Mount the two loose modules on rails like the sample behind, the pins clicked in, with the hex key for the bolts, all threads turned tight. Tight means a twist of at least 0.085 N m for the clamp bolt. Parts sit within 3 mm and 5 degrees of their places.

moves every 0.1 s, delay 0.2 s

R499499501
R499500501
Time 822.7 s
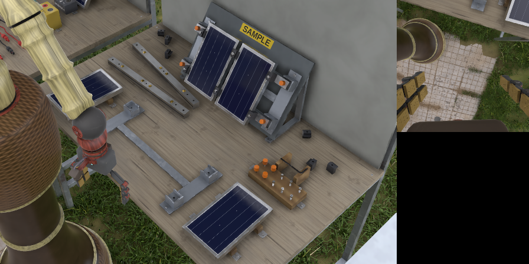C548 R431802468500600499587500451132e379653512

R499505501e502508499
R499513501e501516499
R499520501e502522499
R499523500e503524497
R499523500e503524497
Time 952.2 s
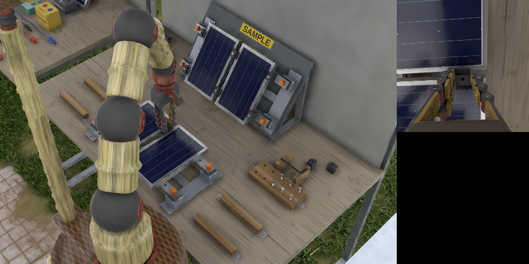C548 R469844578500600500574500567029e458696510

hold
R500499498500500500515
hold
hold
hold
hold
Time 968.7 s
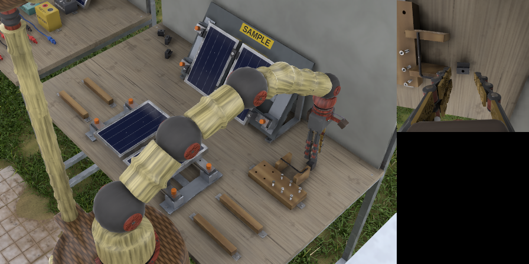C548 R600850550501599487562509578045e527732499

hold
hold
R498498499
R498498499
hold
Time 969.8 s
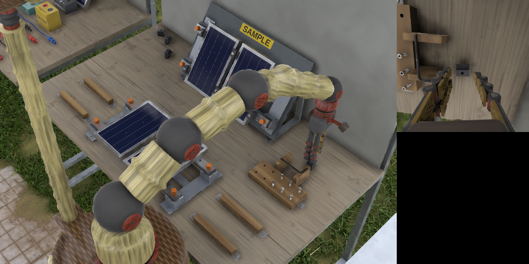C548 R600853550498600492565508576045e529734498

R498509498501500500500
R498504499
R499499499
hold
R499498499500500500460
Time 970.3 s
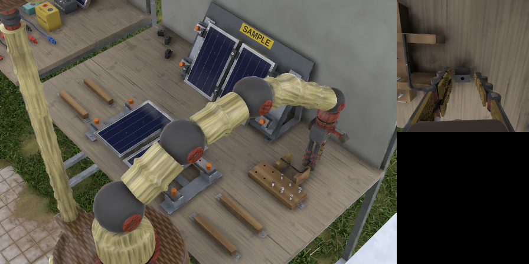C548 R600861549495600495567507574045e531738497

R499498499500500500460
R499498499500500500460
hold
R499498499500500500461
hold
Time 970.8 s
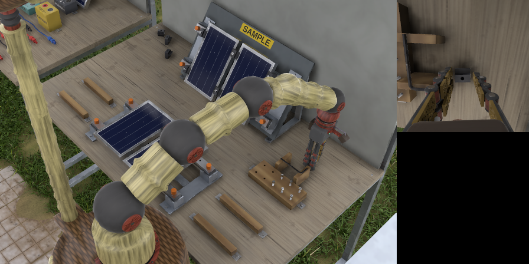C548 R600860549495600495567507574036e531738497

hold
hold
hold
hold
hold
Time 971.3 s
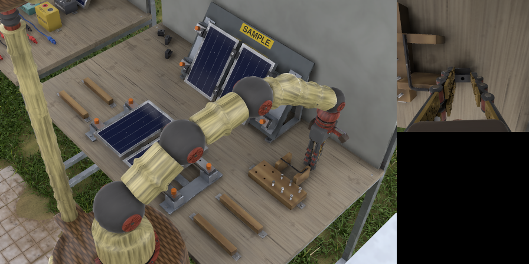C548 R600860549495600495567507574030e531738497

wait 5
R499484498
R499468498
R497450499
R490444499500501500500
R472451498
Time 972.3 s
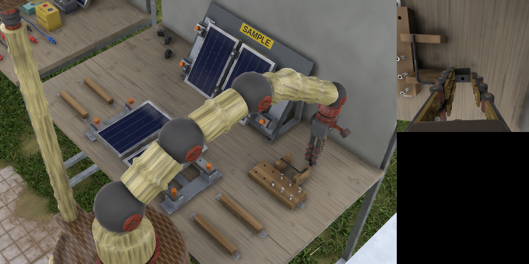C548 R600852549495600495567507574030e529734496

R452467497500501500500
R440483497501501499500
R436493498501502500500
R434499497500502501500
R436499497500502500500
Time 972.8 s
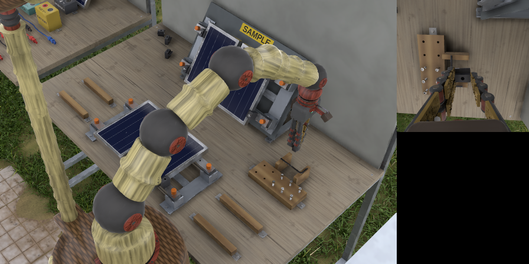C548 R579834548497600497569504573030e515710492

R436498496
R435498496501502500500
R435498496501502500500
R435498496501502500500
R436498496
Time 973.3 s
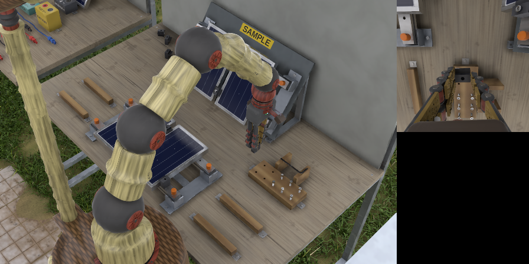C548 R543834546499600499572502570030e496694489

R436498496501502500500
R438499496
R442500496501501501500
R459507497500501501500
R478513498
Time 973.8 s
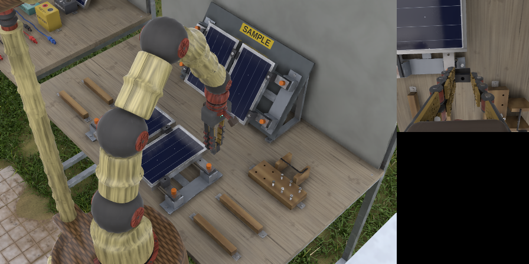C548 R509834545500600500573500568030e477685486

R492511499
R499503500
R500498499501500500500
hold
hold
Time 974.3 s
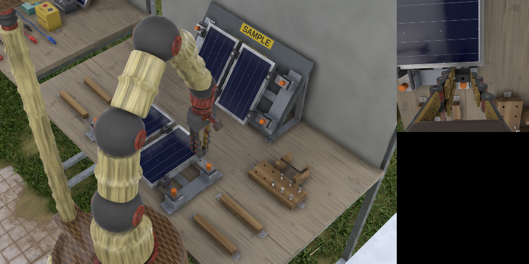C548 R500839545499600500574501567030e473686488

R500499500498500503500
R500501501495500505500
R500505500496500504500
R500509499
R499511497
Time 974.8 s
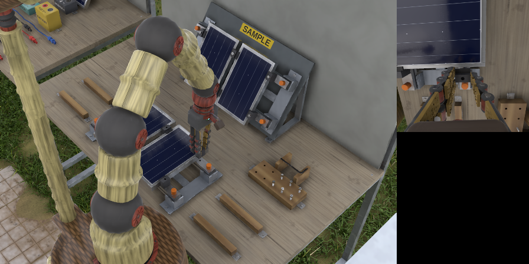C548 R500839545495600496574506567030e474687490

R499511498
R499509499
R499505500
R500502500
R500499499
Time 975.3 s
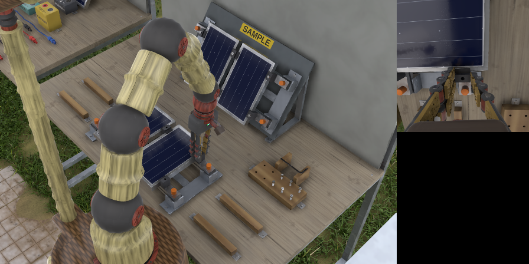C548 R499845545495600495574507567030e476691493

hold
hold
hold
R500499498500500500514
hold
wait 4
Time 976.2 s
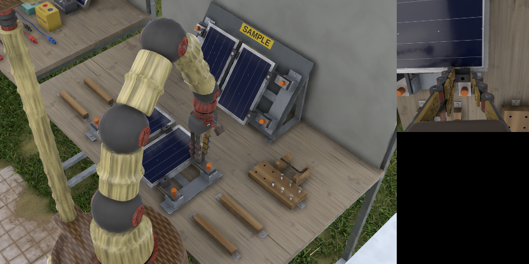C548 R499846545495600496574507567030e476691494

hold
R499498499
R499496499
R500485499
R500474499
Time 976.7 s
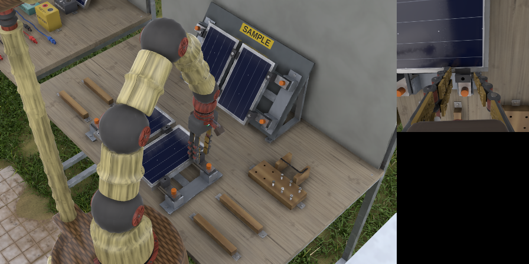C548 R499846545495600496574507567044e476692494

R500470499
R500473498
R500484498
R500494499
hold
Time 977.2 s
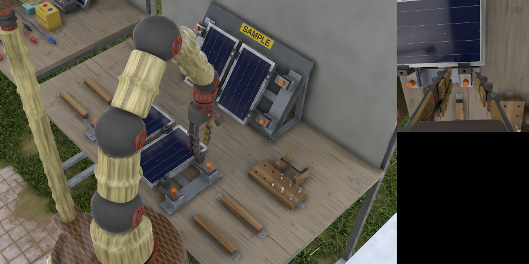C548 R499834545495600496574507567044e473685488

hold
hold
R500498498
R501498498
hold
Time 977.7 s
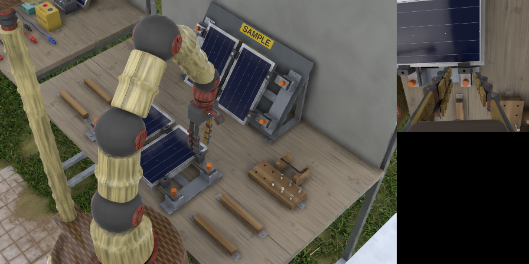C548 R499834545495600496574507567044e473685487

hold
hold
B500501500
B500505500
B499512500
R499499499 B499519500
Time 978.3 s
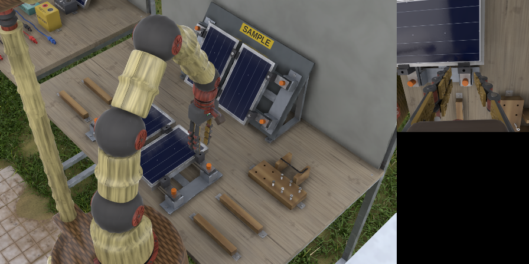C548 R500834545495600496574507567044e473685487

B499525499
B499530499
B499536500
B498541500
B498546499
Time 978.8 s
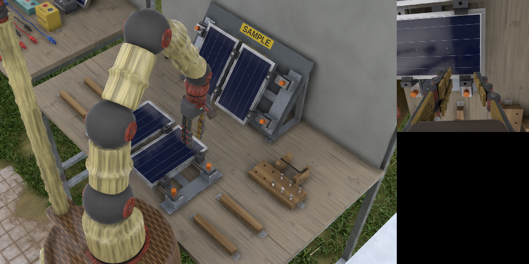C548 R492834553495600496574507567044e466685495

B498549499
B498553500
B498556500
B497558499
B497559499
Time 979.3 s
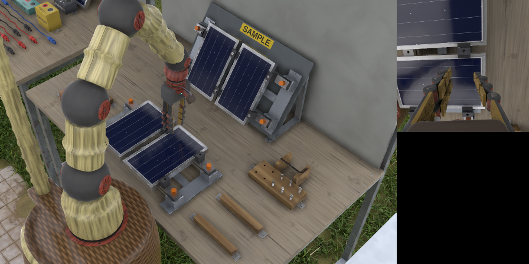C548 R475834571495600496574507567044e448685513

B498560499
B498560500
B497559500
B497558499
B498556499
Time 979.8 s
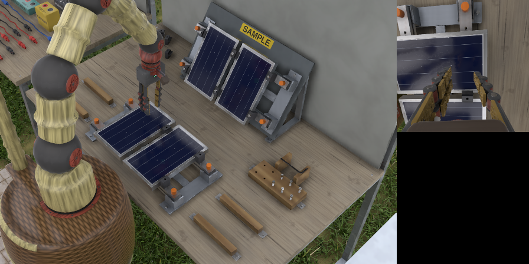C548 R453834594495600496574507567044e426685536

B498553499
B498549500
B498546500
B498541499
B499536499
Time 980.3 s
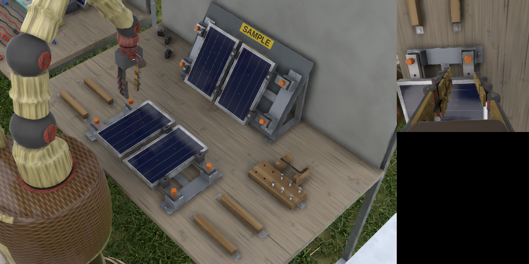C548 R432834615495600495574507566044e405685557

B499531500
B499525500
B499518500
B499512500
B500506500
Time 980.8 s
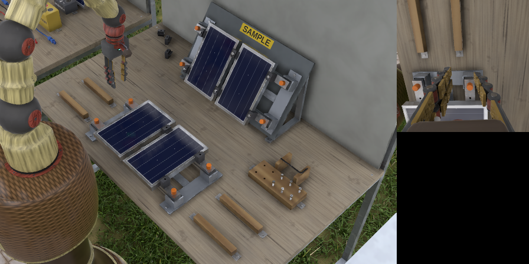C548 R419834629495600495575507566044e393685571

hold
hold
hold
hold
R506500511500499499500
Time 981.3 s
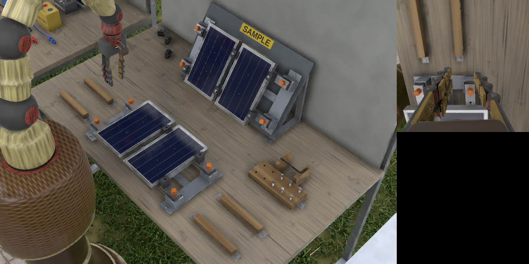C548 R418834631495600496575507566044e390685573

R514502523501497499500
R523505537502495499500
R530507546502494498500
R532507551502493498500
R532507552503493498500
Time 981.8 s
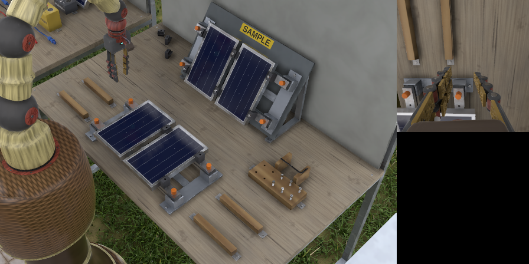C548 R423835640496600497572505569044e394690579

R531507552504493497500
R532506552504493497500
R532506552503493497500
R532506552504493497500
R532507553504492498500
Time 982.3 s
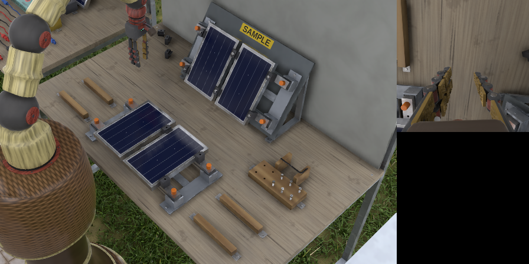C548 R440840669500600499562501578044e402706596

R532506553504493498500
R530506549504494498500
R527506544504494498500
R520510532503495498500
R511515518503497498500
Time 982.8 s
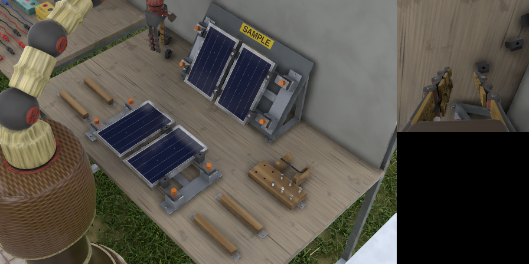C548 R456844696502600503552496585044e411731611

R504512507
hold
R500497498
hold
hold
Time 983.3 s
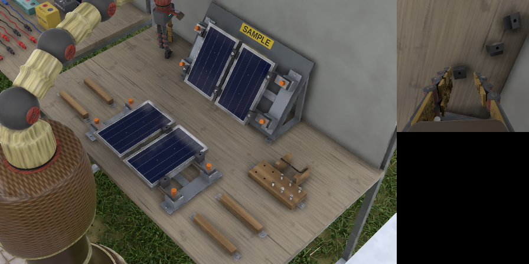C548 R464851709504600506547493588044e414746616

hold
hold
R499498499
hold
hold
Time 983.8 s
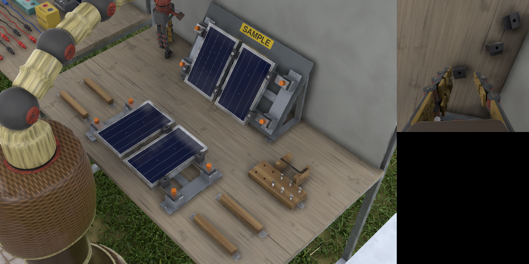C548 R464851709504600507547492588044e414746616

hold
R498504495499496501500
R498511493498493501500
R499517494498494500500
R499517496499497500500
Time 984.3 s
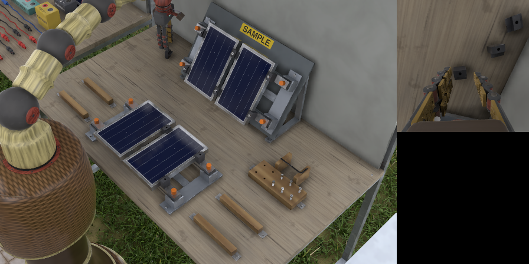C548 R463852708503600506544493590044e414747616

R499514497
R500508498501499500500
R500502498
hold
hold
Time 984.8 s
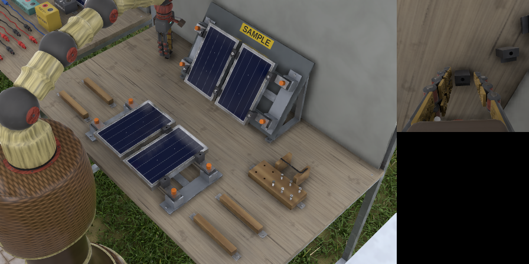C548 R464861708503600505539495592044e415754617

R499498498500500500460
R499499498500500500460
R499498498500500500460
hold
R499497497500500500462
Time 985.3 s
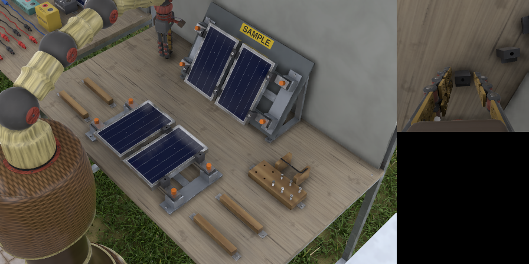C548 R463861708503600505539495592041e415754617

hold
hold
R500498498
hold
hold
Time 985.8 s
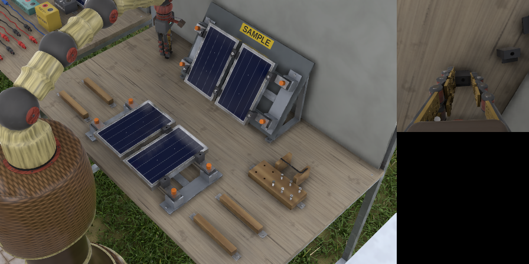C548 R463861708503600504539495592030e415754617

hold
R499484498
R499468498
R499450496
R497444490500501500500
R494452477500503500500
